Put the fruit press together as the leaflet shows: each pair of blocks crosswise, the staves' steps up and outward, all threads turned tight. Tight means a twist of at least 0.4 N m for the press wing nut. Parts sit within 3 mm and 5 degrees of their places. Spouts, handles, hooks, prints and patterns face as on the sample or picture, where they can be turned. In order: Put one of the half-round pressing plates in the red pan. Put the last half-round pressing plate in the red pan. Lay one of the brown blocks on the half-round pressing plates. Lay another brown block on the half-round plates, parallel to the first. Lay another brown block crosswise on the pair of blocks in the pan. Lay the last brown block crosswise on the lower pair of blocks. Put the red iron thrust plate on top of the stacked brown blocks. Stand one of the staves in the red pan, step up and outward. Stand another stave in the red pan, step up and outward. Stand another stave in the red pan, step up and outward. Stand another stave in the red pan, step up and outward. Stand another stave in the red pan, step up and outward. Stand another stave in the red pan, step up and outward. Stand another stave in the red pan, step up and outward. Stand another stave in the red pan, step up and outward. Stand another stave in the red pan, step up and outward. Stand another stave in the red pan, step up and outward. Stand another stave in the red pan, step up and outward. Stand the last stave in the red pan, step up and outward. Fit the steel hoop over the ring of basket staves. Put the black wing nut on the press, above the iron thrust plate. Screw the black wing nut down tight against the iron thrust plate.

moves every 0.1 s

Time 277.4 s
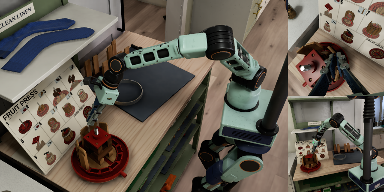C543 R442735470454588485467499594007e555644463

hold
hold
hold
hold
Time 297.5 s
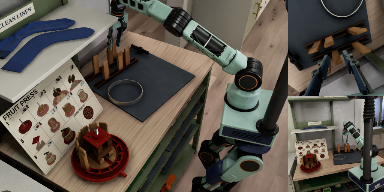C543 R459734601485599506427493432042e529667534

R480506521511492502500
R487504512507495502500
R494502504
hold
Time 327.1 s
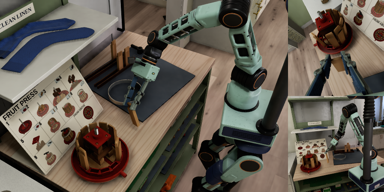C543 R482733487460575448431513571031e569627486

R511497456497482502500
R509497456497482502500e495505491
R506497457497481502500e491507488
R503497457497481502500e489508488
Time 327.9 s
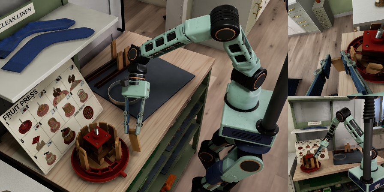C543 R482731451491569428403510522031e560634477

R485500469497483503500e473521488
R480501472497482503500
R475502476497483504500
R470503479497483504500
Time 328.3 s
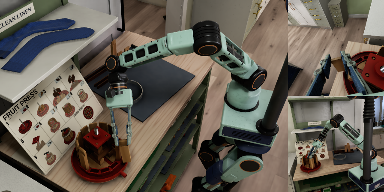C543 R474731440506567426400507498031e546646473

R465504483497483504500
R462505487497484504500
R464504491497487504500
R471503495497491504500
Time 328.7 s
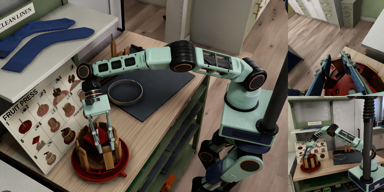C543 R457734434523566428404502471031e528666476

R484501498498495503500
hold
hold
hold
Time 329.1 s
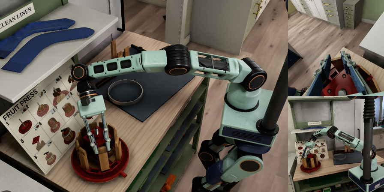C543 R455734433524565428405499468031e524672479

hold
R500502500
R501504500500500501500
R501505499
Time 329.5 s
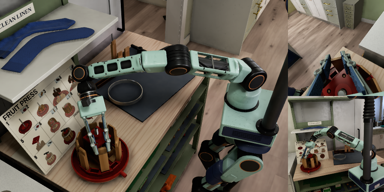C543 R455735433523565428405499468031e525672479

R500505499
R500505500
R500505501
R500505500
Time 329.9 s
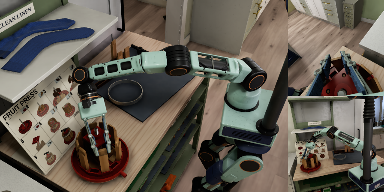C543 R455737433523566428405499468031e524672478

R500505499
R500505500
R500505500
R500505500
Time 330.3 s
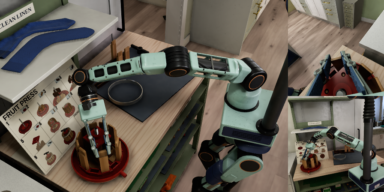C543 R455740433523566428405499468031e524673478

R500505499
R500505499e500504496
R500505500
hold
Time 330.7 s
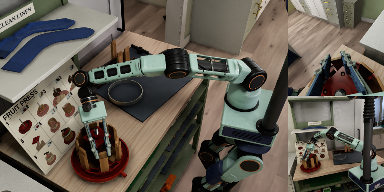C543 R455741433523566428405498468031e524674477

hold
R500502500500500500510
R500502500501500500508
hold
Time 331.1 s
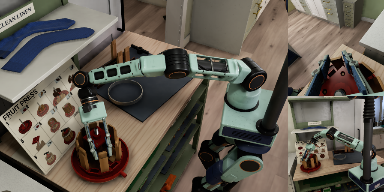C543 R455742433523566429405499468039e524675477

R500499500500500500500
R500493500
R500484500
R503479505500498502500
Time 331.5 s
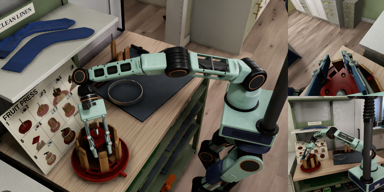C543 R455737433523566428405498468039e524673477

R508481513501496504500
R513482523502493507500
R519483533503489510500
R521486539503487512500e517473501
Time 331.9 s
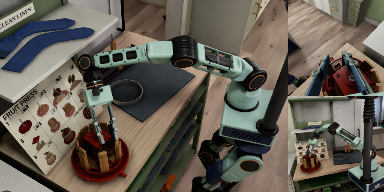C543 R461730443523570433410490458039e529663479

R521490541503486512500e516476502
R520493543503486512500e515478505
R519495545504486512500
R519497545504486511500
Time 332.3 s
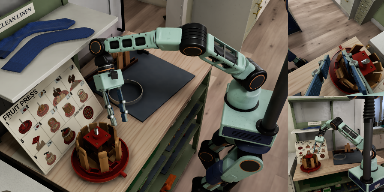C543 R470726462522578441423476440039e537652480

R518499545504486511500
R517501546504485511500
R517501547504485511500e511486508
R516502547504486511481e511488508
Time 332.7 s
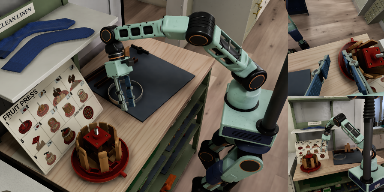C543 R479726484519585451446467423039e543644485

R516502547504485511500e511488510
R514502547504485510500e509489512
R512503548504486510500e508490513
R511504548504486510500e507492513
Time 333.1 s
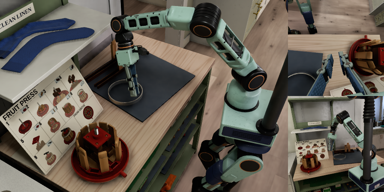C543 R486728505515590459469465411020e547639490

R510504549504485510500e506493513
R508504548505485510500e504495513
R506504548505485509500e502497514
R503504549505485509500e499500515
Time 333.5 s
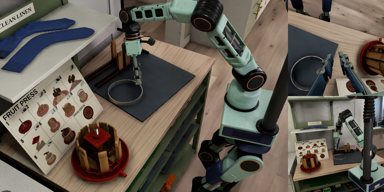C543 R490729527510594468495469405020e549637497

R500505550505484509500e496502516
R498505549505484508500
R495505548506484507500
R491505548506484507500
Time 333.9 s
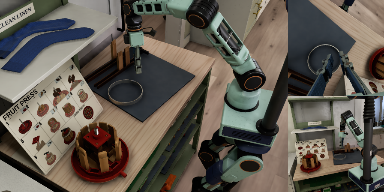C543 R489731546506597477519476405020e547639505

R489505548506484506500
R485506547506484506500
R481506546506484506500e483518520
R479505546506484505500
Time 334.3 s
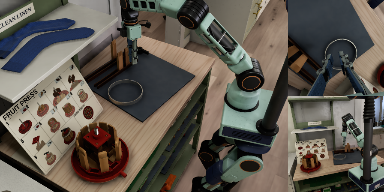C543 R482734570502599487547488413020e540645514

R476505545507484504500
R473506545507483503500
R471506544507483502500
R472506539506485502500
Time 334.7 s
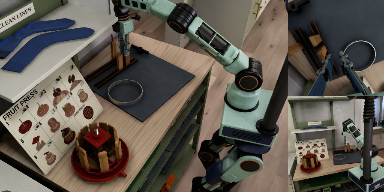C543 R471736589502600497568497427020e533658528

R476505531505488502500
R484503521504492502500
R492501509502496501500
hold
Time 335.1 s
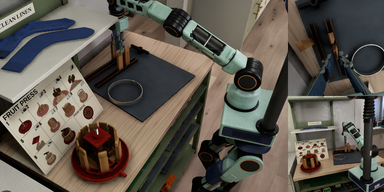C543 R465737597501600501575500434020e530668537

hold
R500507499
R500513500
R500516500
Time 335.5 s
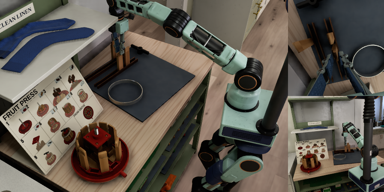C543 R465741597501600502575501434020e529668536

R500514500
R500509500
hold
R500500500
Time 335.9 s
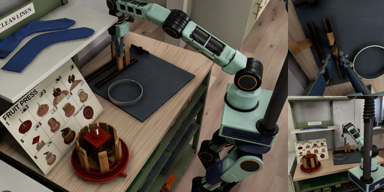C543 R465744597501600502575501434020e529669536

R500500500500499500480
hold
hold
hold
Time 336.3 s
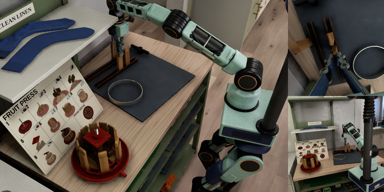C543 R465744597501600502576500435007e529669536

hold
hold
R500498500
R500490500
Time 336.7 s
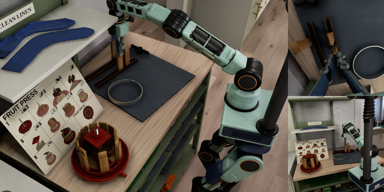C543 R465744597501600502576500435007e529669536

R501482499500501500500
R505481493500504501500
R511485486500507501500e506476479
R517485475499512501500e510468468
